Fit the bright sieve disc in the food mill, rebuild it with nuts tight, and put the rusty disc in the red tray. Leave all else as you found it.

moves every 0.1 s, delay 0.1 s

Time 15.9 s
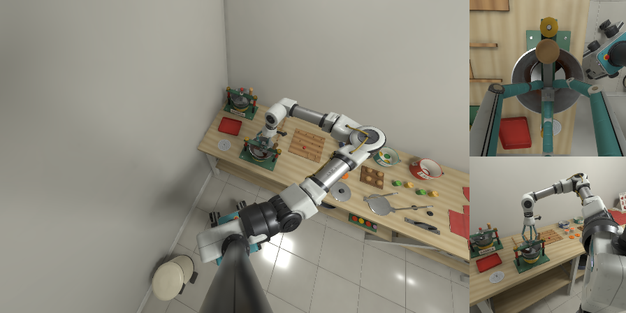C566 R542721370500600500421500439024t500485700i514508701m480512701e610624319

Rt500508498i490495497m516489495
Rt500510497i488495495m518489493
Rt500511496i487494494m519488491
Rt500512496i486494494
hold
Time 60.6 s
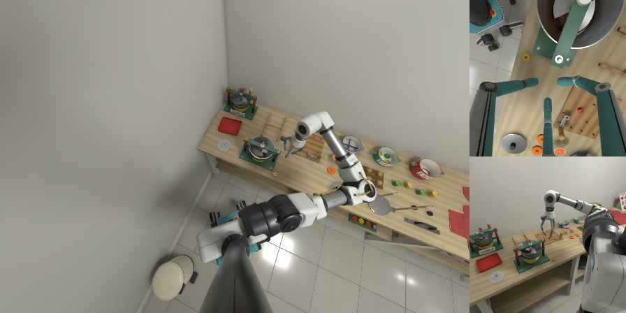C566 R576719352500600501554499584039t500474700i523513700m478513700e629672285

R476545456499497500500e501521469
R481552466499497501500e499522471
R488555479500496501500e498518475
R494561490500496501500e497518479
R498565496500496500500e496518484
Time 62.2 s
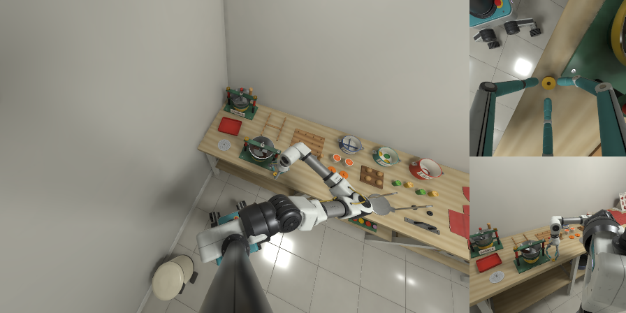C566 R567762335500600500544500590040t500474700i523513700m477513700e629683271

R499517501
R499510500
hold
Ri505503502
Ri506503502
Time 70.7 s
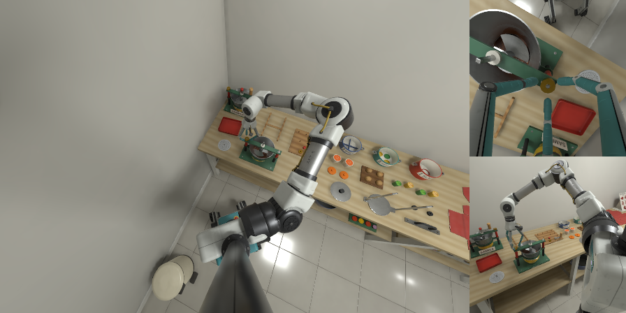C566 R515724382499600500410499544040t500473700i523513699m477513699e579608336

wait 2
R499499499
hold
Rt500504499i498499500m502499500
Rt500506499i496498500m504498500
Rt500505500m504498500
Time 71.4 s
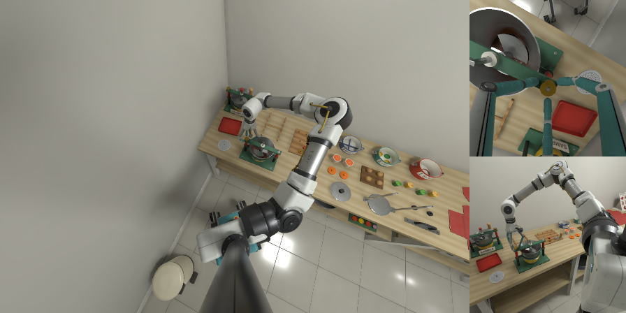C566 R515725383499600500411499545037t500475699i522512699m478513699e578608337

R499499498500499500500t500504500i496498500m504498500
Rt500504500i497498500m504498500
Rt500505500i497498500m504498500
R499498499500495500500t500499500i496498500m504498500
R499498499500475500500t500501500i499500500m500499500e508511502
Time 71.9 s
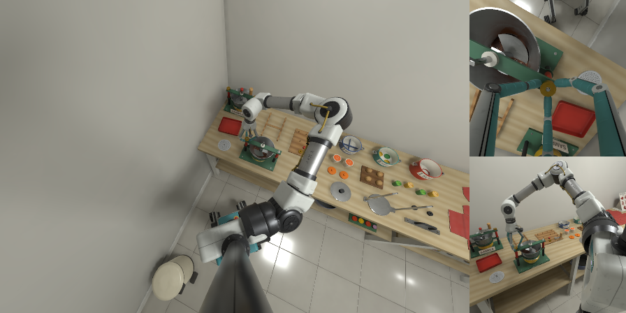C566 R515725382499600500410499544027t500481700i518510699m483510700e578608337

R499499499500451500500t500511496i488493495m512493495
R500499499500434500500t500523492i476486489m525487489
R500498499500427500500t500524491i473482488m530486487e512519503
R499498498500426500500t500518494i479483491m525490491
R499498498501425500500i480482490m525490490
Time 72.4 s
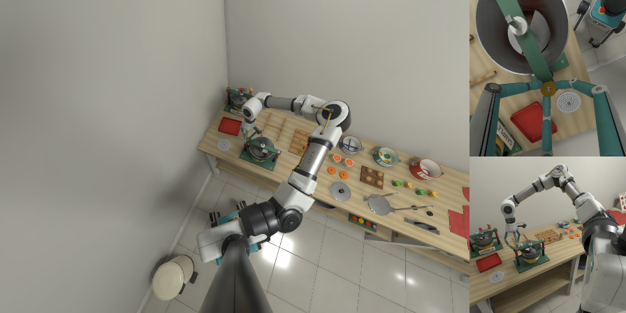C566 R515725383499600499405499468022t500484698i515512699m484507699e582613337

R499498498501425500500m525491490e509516502
R500498498501425500500t500518494i478481490m527490490
R500498498500425499500
R500498498500425499500t500521492i474479487m530488487
R500498498500425500500t500524491i471477485m534487485e503504500
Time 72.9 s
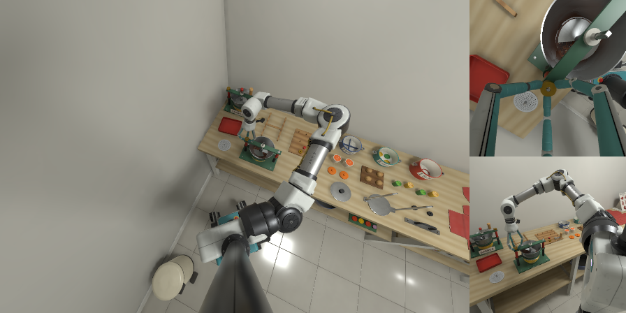C566 R514725382500600500486499401022t500483698i515511699m485507699e585619338

R501498499500425500500t500525490i470476484m535486484
R501498499500425500500e502500499
R501498499501426500500m535487484
R501498499501426500500
R501498500501425500500e502500499
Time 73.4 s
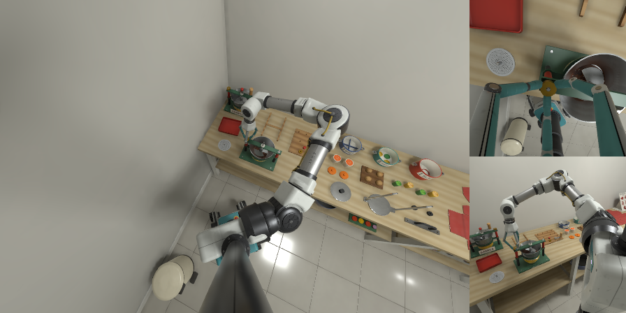C566 R515725382500600499582499443022t500484698i515510699m485508699e585620339

R501498500500425500500
R501498500500425500500
R501498501500425500500e501502500
R500498501500425500500t500525491i469476484m535488484
R500498501500425500500
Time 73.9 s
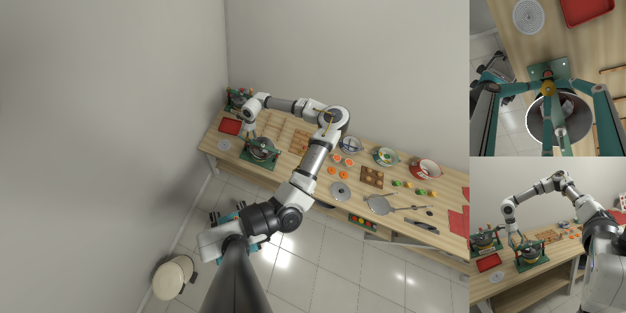C566 R515725382500600500588500548022t500483698i516509699m486507698e586620339

R499498501500425500500e500498499
R499498501500425501500
R498497500500425501500
R498498500500426500500
R498498500500430500500
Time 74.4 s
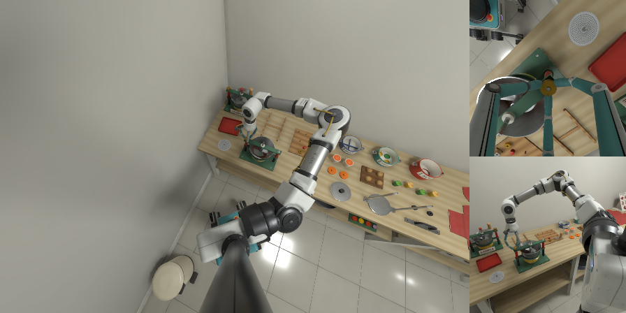C566 R515725382500600500497500600022t500483698i517508699m487509698e586620338

R498498499500450500500t500525491i467479484m532486486
R498498499500473500500
hold
hold
hold
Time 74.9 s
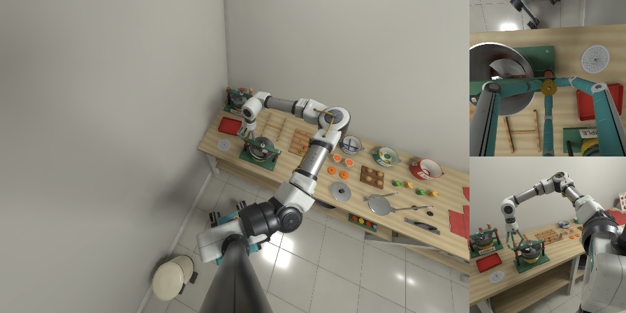C566 R515725382500600500445500583022t500483698i518508699m488509698e586622338

Rt500519494i474484489m524489490
R497498498500505500500t500506498i491495497m508496497
R497498498501525500500t500499500i501500500m499500500
R498498498501548500500t500499500i501500500m499501500e499496499
R498498498501566500500t500499500i502501500m499501500
R498498498500573500500t500499500m499501500
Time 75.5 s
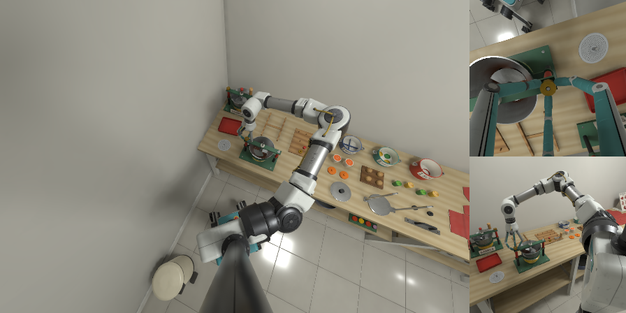C566 R514725382500600500475500597027t500480699i520509699m485510699e585621338

R498498499500574500500
R499499499500574500500t500500499e496492499
R500499499500574500500
R500499499500574500500
R500499499500574500500
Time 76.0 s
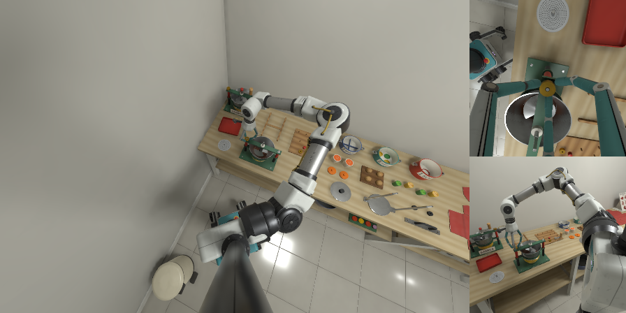C566 R514725383500600500574500567029t500479698i521510699m484511699e583616338

R499498499501574500500
R499498498501574500500t500501500e493489498
R499498499501573500500
R500499498500573500500
R499499499500574500500e495493499
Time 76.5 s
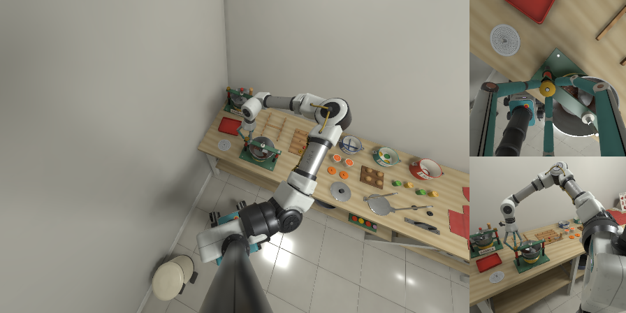C566 R515725383500600500594500466030t500479698i521510699m484512699e579610337

R499499499500574500500m501498499e497497500
R499499499500574500500e502503501
R500499499500574500500e500501500
R500499499500574500500e502503500
R500499499500574500500m502498499e502502500
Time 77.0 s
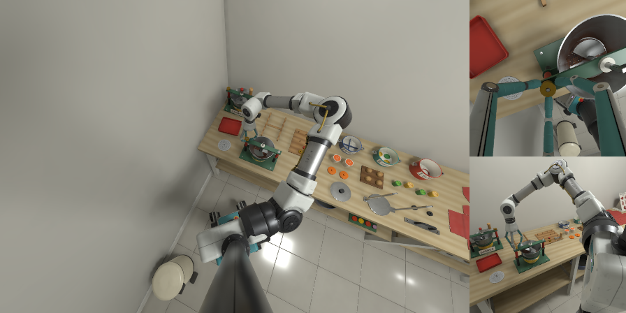C566 R515725383500600500513500401029t500480698i521510699m483512698e577607337

R500498498500573500500m502498500e503502500
R500498499500573500500e503504501
R500499499500574500500e501502501
R499499499500574500500m502498499e502504501
R499499498500574500500e498499500
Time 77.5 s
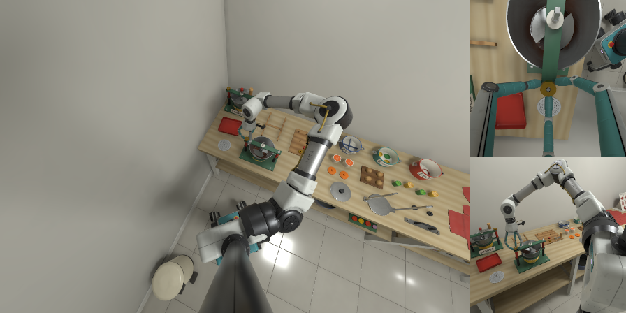C566 R515725383499600500412500452029t500480698i521510699m484512699e577607336

R500499498500574500500
R500498498500570500500
R499498499500550500500e491491499
hold
hold
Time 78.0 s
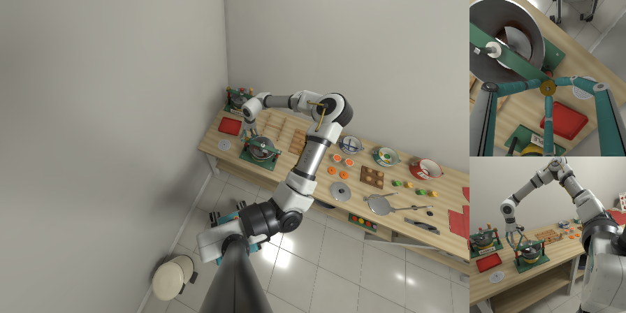C566 R515725383500600500407500535029t500479698i521510699m484511698e574603336

R500499498
R499499498500500500500
Rt500499501i497501500m497500501
Rt500501501i495500500
Rt500502501
Rt500503501i496498501m499501501
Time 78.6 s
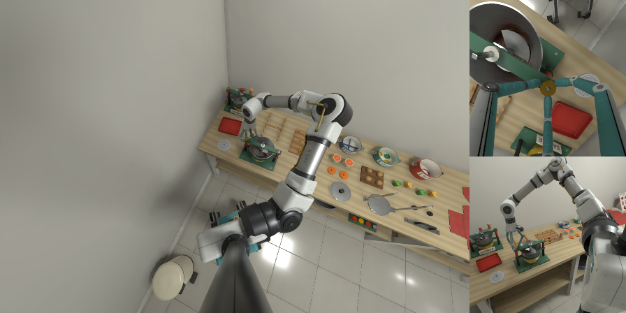C566 R515725383500600500407500537029t500479699i518510699m482510699e574603336

R500498499500495500500t500500501i499499500m501500500
R500498499500475500500t500504498i494496497m506496498
R500499499500453499500t500507497i491494496m510494497
R499499499500436499500t500505498i493495497m506496498
R499498499500429500500t500506499i491492497m510496498e516521504
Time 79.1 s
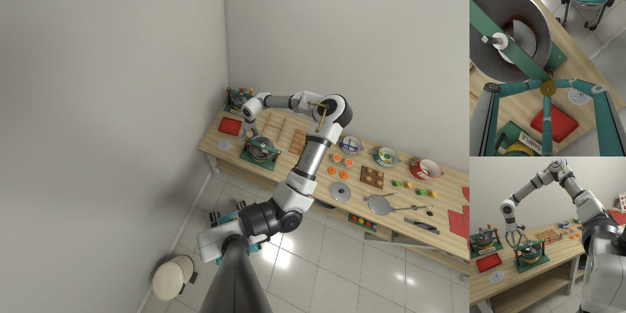C566 R515725383500600500400500504025t500482699i516511699m483509699e575605336

R499498498500427500500t500507498i489491496m511496497
R500498498500427500500t500509498i488491496m512496497
R500499498500427500500e514519503
R500499499500427500500i488490496m514495496
R500499498500427500500t500507498m513496496
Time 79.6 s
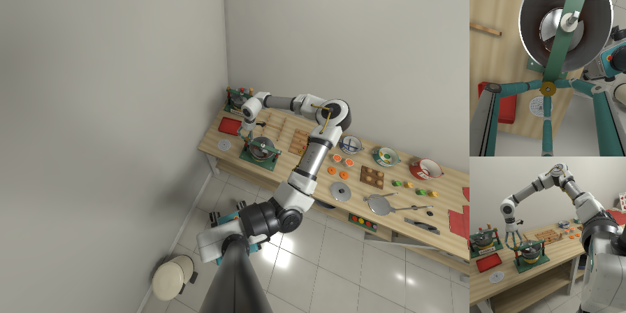C566 R515725383500600500458500409024t500482699i516510699m484508699e582613338

R500499499501427500500i489490496e511517502
R500499499501427500500t500509497i487489495m515495495
R500499499500427500500t500510497i485488494m517495494
R500499499500427500500t500512496i484487493m519493493e509515501
R500498499500427500500m519494493e505508500
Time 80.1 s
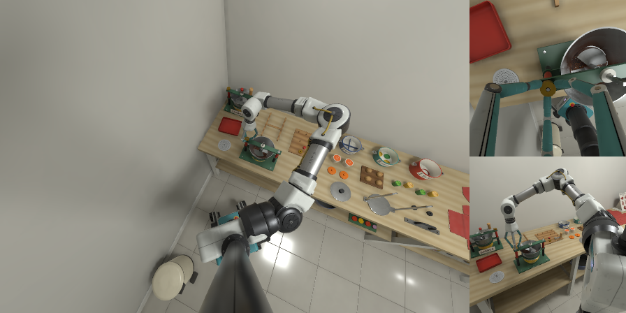C566 R515725383500600500551500414023t500483699i515510699m484509699e585618338

R501499499501427500500
R501498499501427500500i484487493
R500498500501427500500e500500500
R500498500500427500500
R500498500500427500500
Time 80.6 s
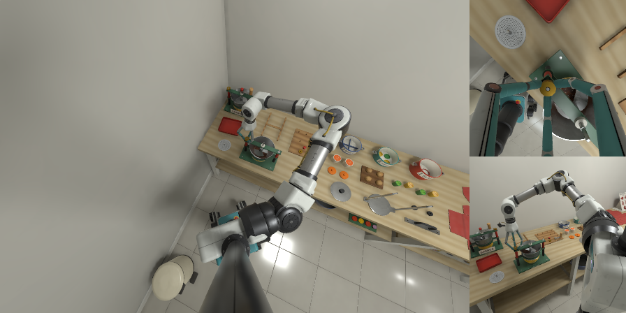C566 R515724382500600500600500504023t500482699i516509699m484508699e586620338

R499499500500427500500e501501500
R499498500500427500500
R499498500500427500500m518496494
R499498500500427500500e499499500
R499498500500427500500
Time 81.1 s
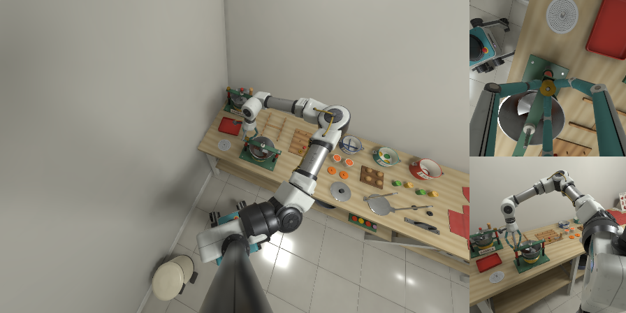C566 R515724382500600500544500590023t500482699i516509699m485509698e586620339

R499498499500427500500
R498499499500431500500
R499498499500451500500
R499498499500474500500t500509498i485491495m514495496
Rt500507498i487493496m511497497
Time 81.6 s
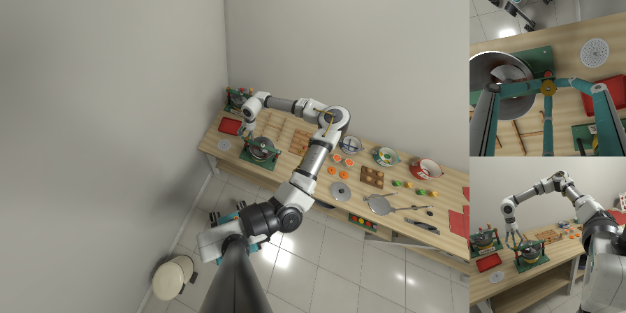C566 R515724382500600500453500588023t500482699i517509699m486510698e586621338

hold
Ri486492495
Rt500506498i489494496m509497497
Rt500502499i496498499m503499499
R499499498500504500500t500499500i501500500m499500500
R499499498500524500500t500499500i501501500m499501500
R499499498500547500500t500498500i502501500m499501500
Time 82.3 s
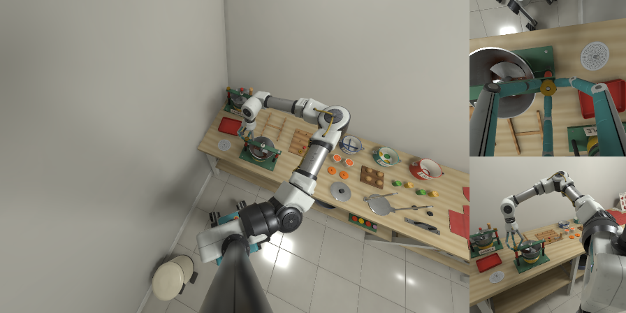C566 R515724382500600499456501590027t500480699i519510700m484510699e586621338

R499499498501565500500t500498500i502501500m498501500
R499498499501571500500t500498500m498501500
R499498498501573500500t500499500i501501500e496490498
R499498498500573500500t500499500m498501500
R499499498500573500500
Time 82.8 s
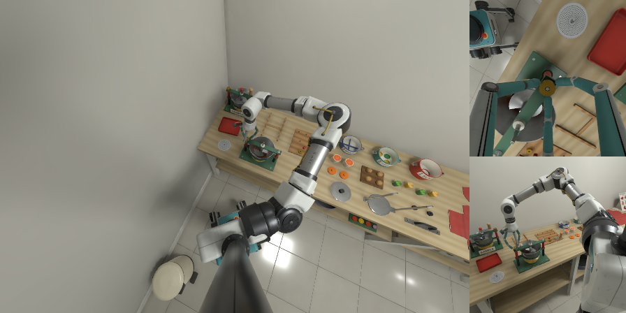C566 R515724382500600500543500590032t500478699i520511700m482511699e584616338

R499499498500573500500
R499499499500573500500m499500501e494489498
R499498498500573500500t500499501
R499499499500573500500
R500499498500573500500e492489498
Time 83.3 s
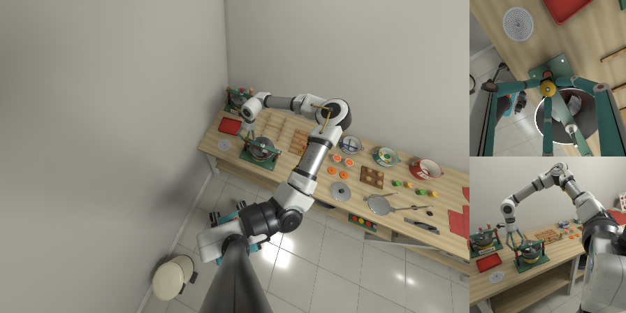C566 R515724382500600500600500504034t500477700i521511700m480512700e580611337

R499498498500573500500e497496499
R500498498500573500500e499498499
R500498499500573500500e500501500
R500499499500573499500e501502501
R499499499500573499500e501503501
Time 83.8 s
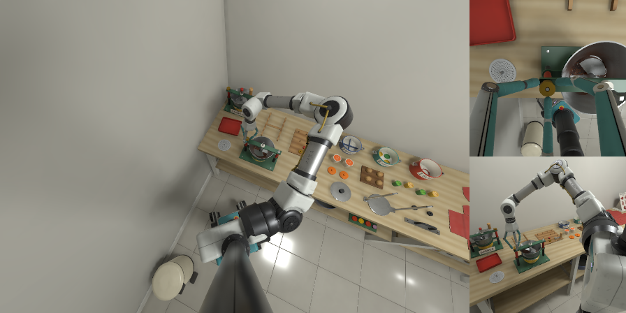C566 R515724382499600500551500414034t500476700i521511700m480512700e577607336

R499499499500573499500e503505502
R499499499500573500500e501502501
R499499499500573500500e503504501
R499499498500573500500e500500500
R499499498500573499500e502503501
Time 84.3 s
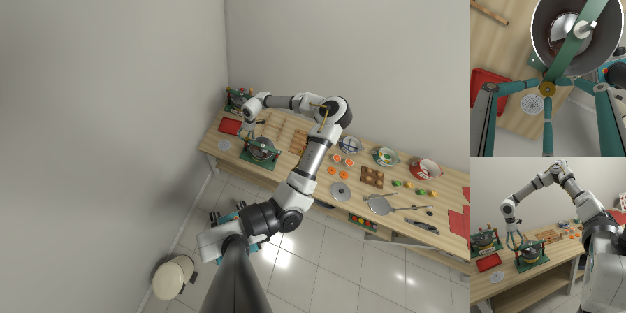C566 R515725382500600500448500414034t500476700i521511700m480512700e577607337

R500498499500573499500e502502500
R500498499500573500500e502504501
R500499499500573500500
R499499498500569500500e493491498
R499498498500549500500
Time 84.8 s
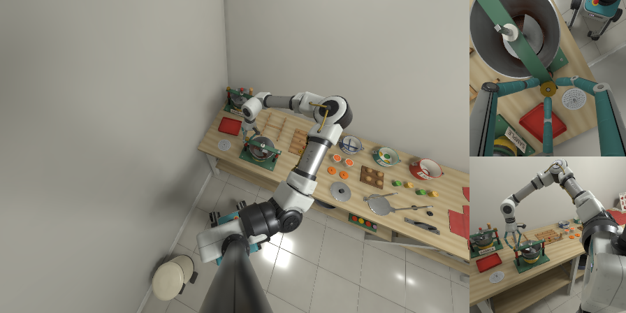C566 R515724382500600500400500505034t500476700i521511700m480512700e577607336

R499498499500526500500
R499498499
R500499499
hold
Rt500504500i497499500m503498500
Rt500506500i495498500m505497500
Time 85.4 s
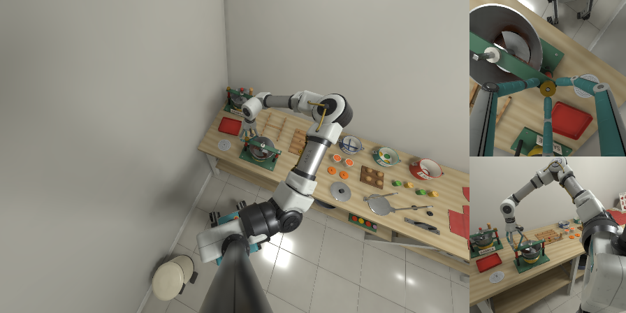C566 R515724382500600499407500537034t500476700i521511700m480512700e575604336

R499499499501499499500t500506500m505497500
Rt500506500i495497500m505497500
R499499498501495499500t500504498i496498498m504497498
R499499498500476500500t500509497i489494496m510494496
R499499499500453500500t500514495i483490493m517490493e515517503
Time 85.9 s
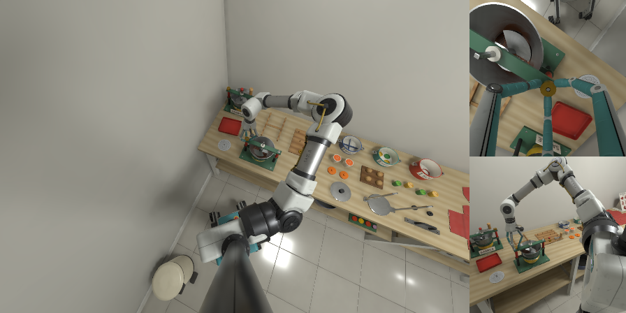C566 R515724382501600500406501534025t500482700i517510700m483509700e574603336

R499498499500436500500t500515495i483489493m520490493
R499498499500429500500i484488494m520492493
R499498498500427500500
R499498498500427500500i484488493e515520503
R499498498500427500500
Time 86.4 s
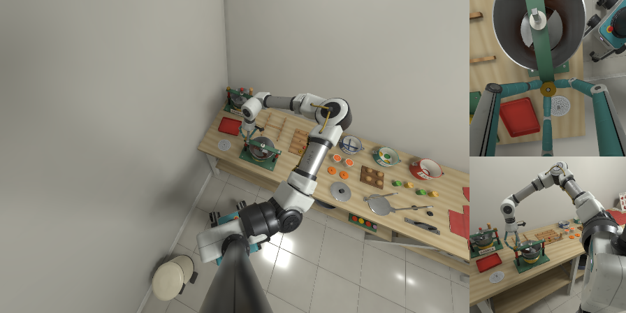C566 R515724382500600500417500444023t500483699i515510699m484508699e579610337

R499498498500427500500
R499498498500427500500e511517502
R499498498500427500500m520493493
R500498498500427500500
R500498498500426500500e509515501
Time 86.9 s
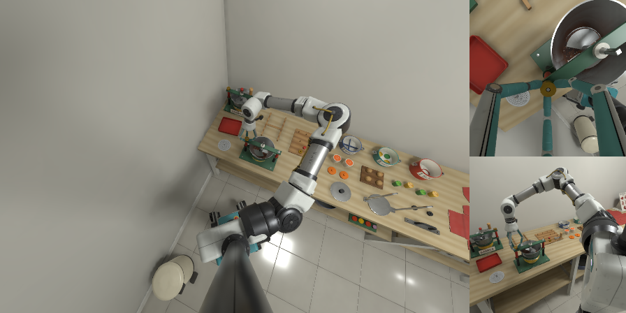C566 R514724382500600500510500401023t500483699i515510699m484508699e584617338

R500498498501426500500
R500498498500427500500e504505500
R500498498500427500500
R500498498500427500500i484487494m520494493
R500498498500427500500e501499499
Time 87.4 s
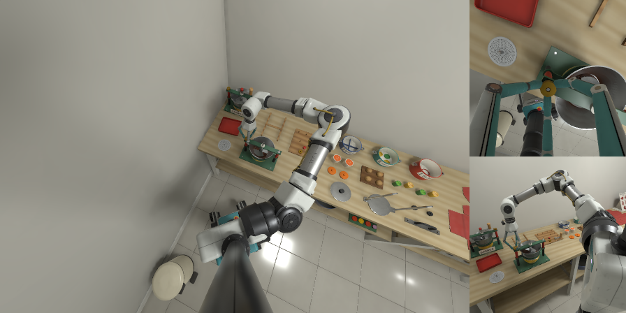C566 R514724382500600499593500462023t500483699i516510699m484509699e585620338

R501498499501427500500
R500498499501427500500
R500498500500427500500i482489493e501501500
R500498500500427500500
R500498500500427500500
